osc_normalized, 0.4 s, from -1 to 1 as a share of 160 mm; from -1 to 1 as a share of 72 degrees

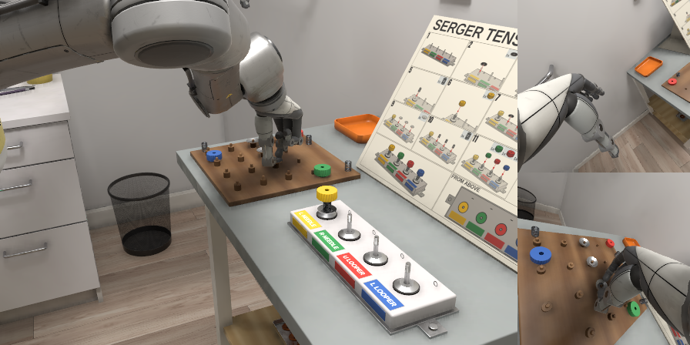R 609 -40 845, 0 0 -100, 63 77 0, 9, tips 17 33 122, 18 68 123, 7 47 77, -10 44 68. L 584 339 1087, 0 0 -100, -100 0 0, 104, tips 9 10 133, 25 -112 135, 6 -113 135, -11 -113 131. Base. Camera 381 -900 1222, 20 89 -41, 97 -24 -4

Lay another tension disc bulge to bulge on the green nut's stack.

[-0.002, -0.002, 0.068, 0.000, 0.000, 0.000, 1.00, 0.002, 0.006, -0.001, 0.000, 0.000, 0.000, 0.001, 0.001, -0.029, 0.000, 0.003, -0.025, 0.000, 0.000, 0.000, 0.000, 0.000, 0.000, -1.00, 0.000, 0.000, 0.000, 0.000, 0.000, 0.000, 0.000, 0.000, 0.000, 0.000, 0.000, 0.000, 0.000, 0.000, 0.000]
